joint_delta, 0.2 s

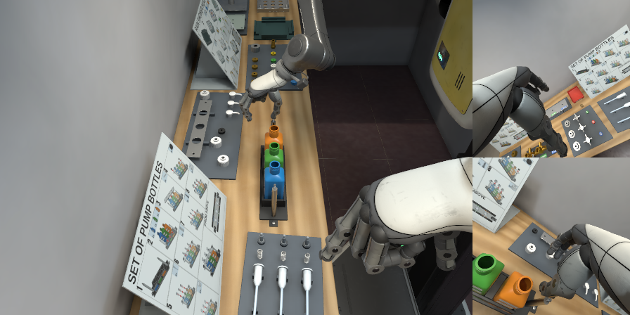R joints 72 56 -107 130 20 -73 114, 541 -149 1029, 1 0 -100, 100 -2 1, 55, tips 13 17 134, 25 88 135, 7 88 135, -11 44 70. L joints -12 83 54 126 91 -96 28, 414 538 1389, 0 0 -100, -100 0 0, 74, tips 9 10 133, 16 -112 134, 6 -47 80, -11 -44 72. Torso joints 901. Base. Camera 550 769 1760, 6 -71 -70, -100 -4 -4

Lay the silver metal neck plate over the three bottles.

R497519511434512572464508t499494500i500503500m500502501r500500502 L501501499499501500500499t500500500i500500501m500500500r500500500 B500500500
